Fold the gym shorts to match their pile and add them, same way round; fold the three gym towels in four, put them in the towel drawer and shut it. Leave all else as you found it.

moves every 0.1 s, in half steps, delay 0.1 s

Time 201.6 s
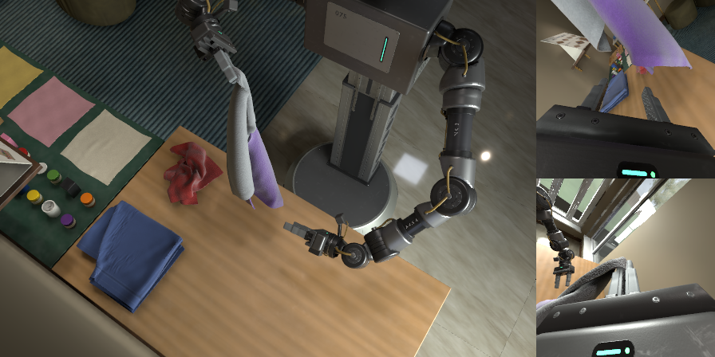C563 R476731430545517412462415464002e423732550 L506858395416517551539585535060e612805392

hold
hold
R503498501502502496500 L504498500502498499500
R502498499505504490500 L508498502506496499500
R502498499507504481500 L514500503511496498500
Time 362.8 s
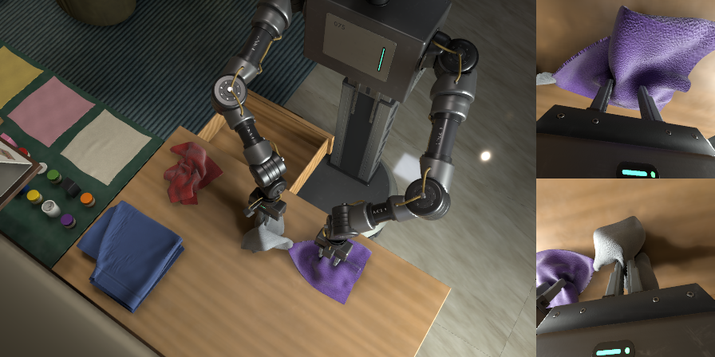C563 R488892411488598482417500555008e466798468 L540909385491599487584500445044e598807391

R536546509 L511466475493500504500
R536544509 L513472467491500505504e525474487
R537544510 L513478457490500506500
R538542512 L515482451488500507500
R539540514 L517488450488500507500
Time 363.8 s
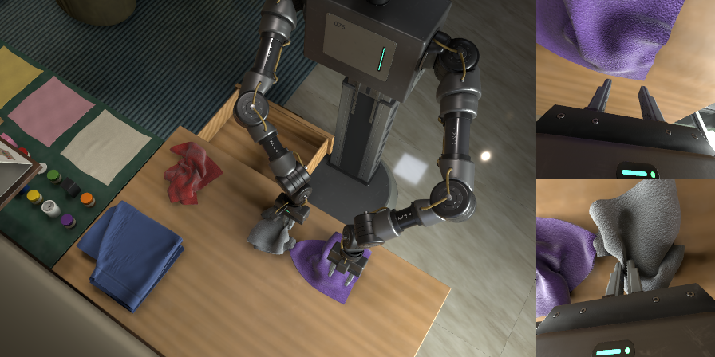C563 R509914417488598482417500555008e481814467 L546905364479592467584500445051e611804388

R529522513 L505526478491500505500
R521518508 L504520484493500504500
R513512506 L501512490
hold
hold
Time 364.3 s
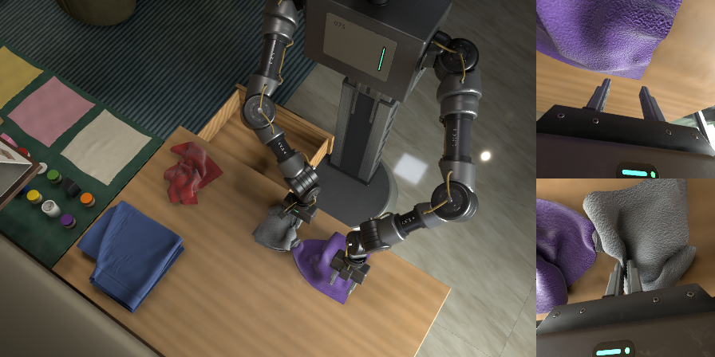C563 R513916418487598482417499555008e484816467 L546909361477590464584499445051e612807388

hold
hold
hold
L499500498
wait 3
R501506502501500497526
hold
hold
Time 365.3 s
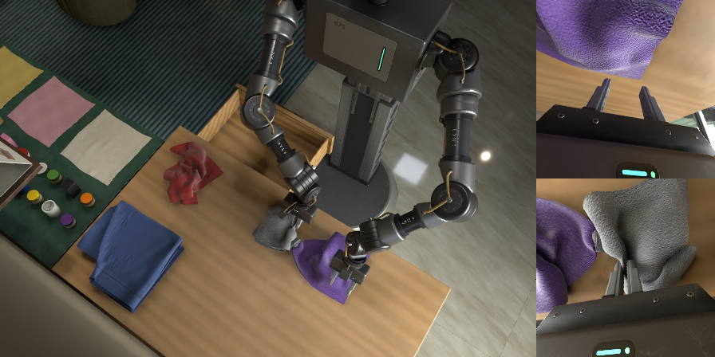C563 R513916418488598482416500555024e484816467 L546909361477590464584499445051e612807388

hold
hold
hold
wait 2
R497492502 L497506495
R495480503502500499504 L495514491499498503500
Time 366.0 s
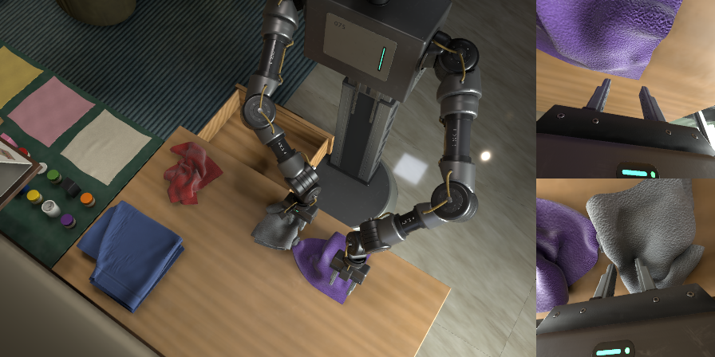C563 R513916418488598482417500555034e484816467 L546909360477590463584499445051e612807389

R494464501 L493522488498494504500
R492452502500500500506 L492524486497494502500
R491448501499498498500 L493524488497494502500
R488452503496496498500 L494520490497494502500
R479460508492490495500 L497516495497496502500
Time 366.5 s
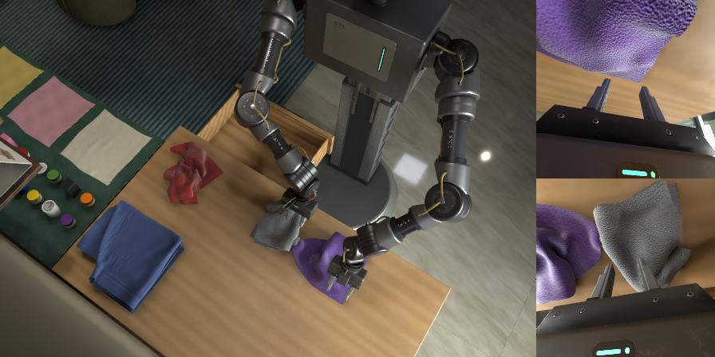C563 R512906419489598482416501554040e477809467 L545914357477589461586500449051e609812391

R471466513487486494500e426472524 L496512498
R459472520484484493500 L499510498
R450474526481484493503 L497508499
R443476530481484493500 L500508500
R443478530481484493500 L498508501
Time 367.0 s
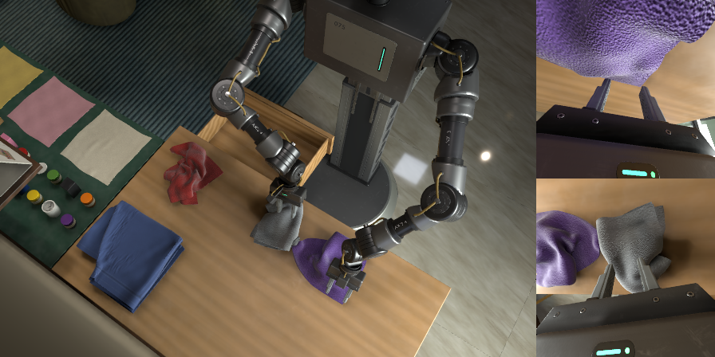C563 R502898423497595468410512542040e455804478 L544917356476588459587500450051e608814392

R444478527483482492500 L500508500
R446478526483482492500 L499508498
R450478526484482493500 L499506498
R452480525482480494500 L500506500500500500497
R451480523483480492500 L500506500500500500496
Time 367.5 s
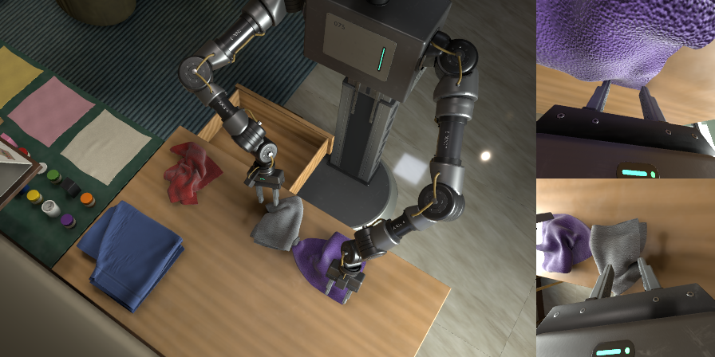C563 R487891431510588453405523523043e435801498 L544919356476588459587500450051e607816392

R452480525483480492500e448490583 L500506500500500500509
R455482523484482493500 L499506498
R459484518485484495500 L501508497
R469488514490488495500
R477492509492490495500 L502508499
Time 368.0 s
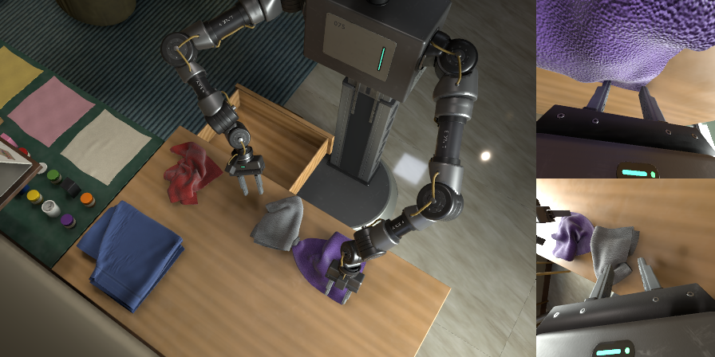C563 R476887436522580445405530506043e424799517 L543920356476588459587500450050e606816393

R488498503
hold
hold
hold
hold
hold
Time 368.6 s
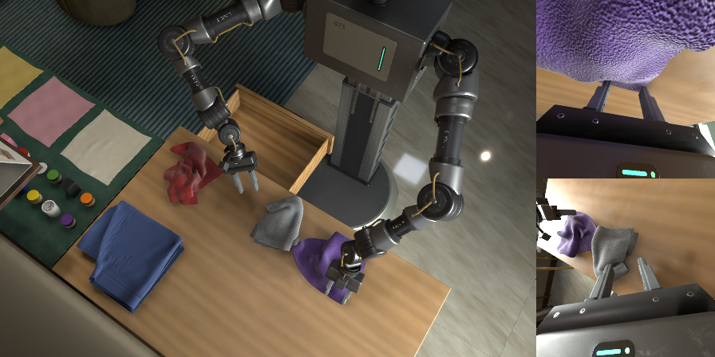C563 R474886437525579444405532502043e423799519 L543920356476588459587500450050e607816393

R501502497
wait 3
L502508499500500500493
hold
L502510499502500499493
hold
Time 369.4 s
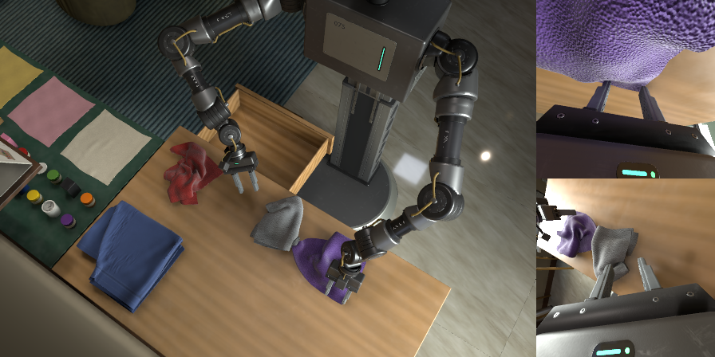C563 R474886437525579444405532502043e424800519 L543920356476588459587501450050e607816393

hold
hold
hold
L502508499
L502508499500500500492
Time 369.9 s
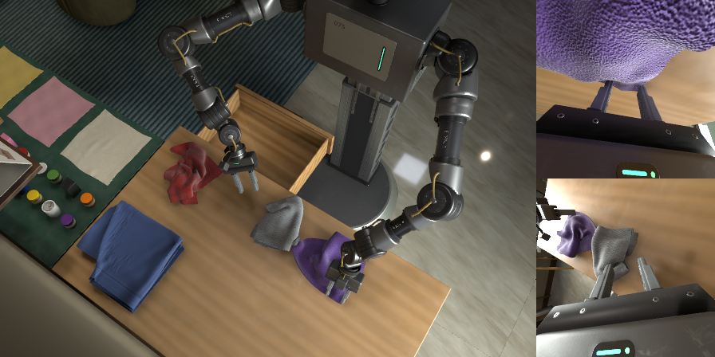C563 R474886437525579444405532502043e424800519 L543920356476588460587501450043e607816393

hold
hold
hold
L502508499501500497493
hold
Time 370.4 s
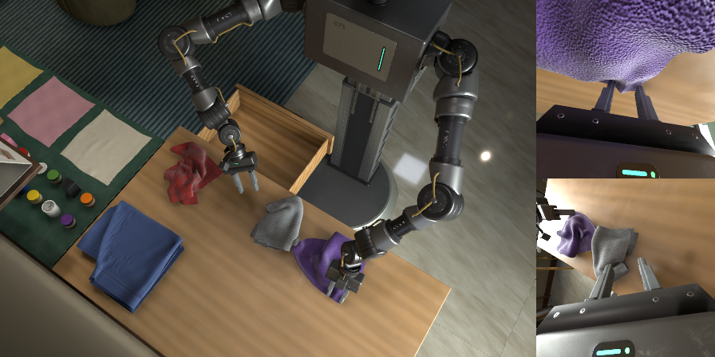C563 R474886437525579444405532502043e424800519 L543920356476588459587501450029e606816393

hold
hold
L502508499500500500493
hold
hold
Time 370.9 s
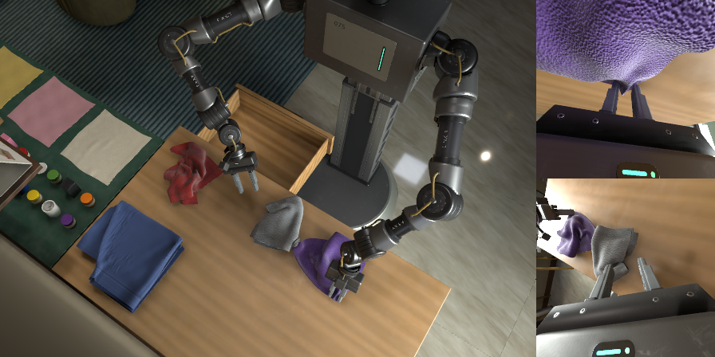C563 R474886437525579444405532502043e424800519 L543920356476588459587501450022e606816393

hold
L504508500502500499492
hold
hold
hold
L503510501499500498494
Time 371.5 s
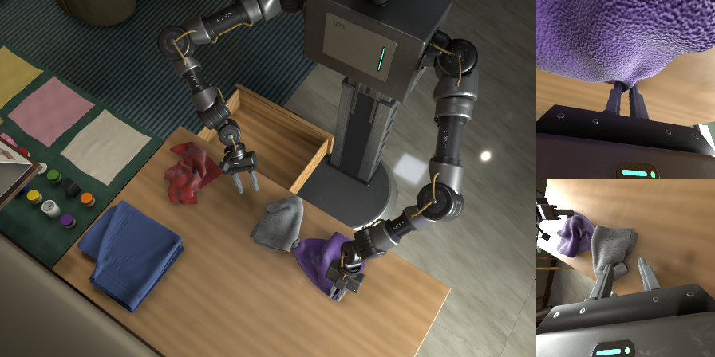C563 R474886437525579444405532502043e424800519 L543920356476588459587501450009e607816393

hold
L504508500
L504510500502500499500
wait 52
L504498500
L504486502499504498500
